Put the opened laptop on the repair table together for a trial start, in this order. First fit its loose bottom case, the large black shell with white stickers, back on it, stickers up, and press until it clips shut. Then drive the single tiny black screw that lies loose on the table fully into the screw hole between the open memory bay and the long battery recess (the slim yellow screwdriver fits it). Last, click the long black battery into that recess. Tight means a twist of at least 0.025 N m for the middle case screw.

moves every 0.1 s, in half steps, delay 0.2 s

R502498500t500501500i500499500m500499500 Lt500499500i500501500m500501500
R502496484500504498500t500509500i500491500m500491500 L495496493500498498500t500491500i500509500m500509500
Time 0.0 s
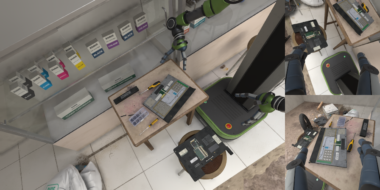C561 R513694403460559430414503551126t500425646i512574647m488574647e583608427 L590701325441580511499485599126t500575645i512426647m488426647e659603356

R505494462501510494500t500512500i500488500m500488500 L486492482503494494500t500488500i500512500m500512500
R509488431504518488500t500511500i500489500m500489500 L476486467503490490500t500489500i500511500m500511500
R515482403504524484500t500510499i500490499m500490499 L466480453506486487500t500489500i500511500m500511500
R518478383505528480500t500511500i500489500m500489500 L457476442506482483500t500489500i500511500m500511500
R517476371505532478500t500511500i500489500m500489500 L450472435507480481500t500489500i500511500m500511500
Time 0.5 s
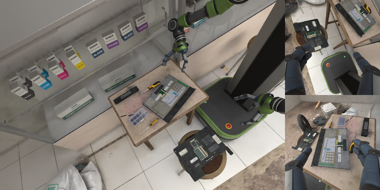C561 R513693396458561433418506557106t500438646i512561647m488561647e587608426 L587700322444582510494484599107t500563646i512439647m488439647e659603355

R518474367503534478500t500505500i500497500m500497500 L445470430507478479500t500489500i500511500m500511500
R518474365503534478500t500516500i500488500m500488500 L443468428509476477500t500489500i500511500m500511500
R518474365503534478500t500502500i500499500m500499500 L441468426509476477500t500489500i500511500m500511500
R518476365503534478500t500515499i500487500m500487500 L441468426509476477500t500489500i500511500m500511500
R518474363503536478500t500496500i500502500m500502500 L441470426507478479500t500488500i500512500m500512500
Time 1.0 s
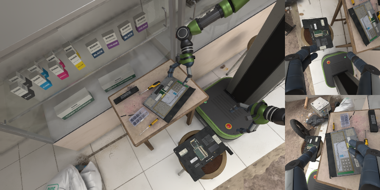C561 R516689370454571446434514574076t500454646i512547647m488547647e601607428 L577694308455589507477481595074t500546646i512455647m488455647e655606346

R518474363503536476500 L443470426507478479500t500496499i500504499m500504499
R519472361501534476500t500492500 L443470428507476477500t500484497i500513498m500513498
R519474361501534478500 L443468426509476477500t500496499i500503499m500503499
R519474361503534478500 L443468428509476477500t500484496i500512498m500512498
R519474361503534478500 L445468430509478479500t500504501i500498501m500498501
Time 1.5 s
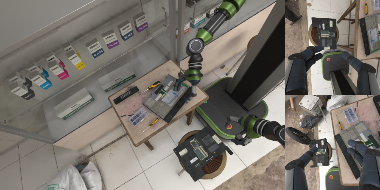C561 R519684340456581462460520590079t500451646i512548647m488548647e593607433 L564688291471595506457481588040t500528644i512471646m488471646e643608332

R516472363503534478500 L448470435507480481500
R516472367501532478500 L454472439506480483500
R516472379501530480500 L459476446504482484500
R514476395502526482500 L464480453504486486500
R513480415502522484500 L471482464504488488500
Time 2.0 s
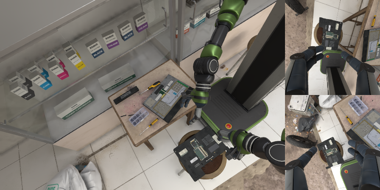C561 R522680313461588474485521597080t500451646i512548647m488548647e581607416 L554682278483598508442483580045t500531645i512469647m488470647e631606319

R511484433502518486500 L478486471503490490500
R508490457501512490500 L484488482
R505494476 L491492491501496496500
R503496492
hold
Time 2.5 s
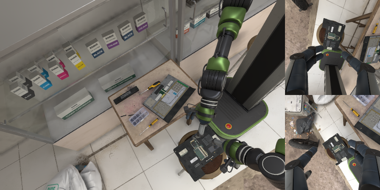C561 R524677300466592480498520598080t500451646i512548647m488548647e577605405 L549680272489599510436486575045t500532645i512469647m488469647e625605313

hold
hold
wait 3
R501498504 L502498502
hold
hold
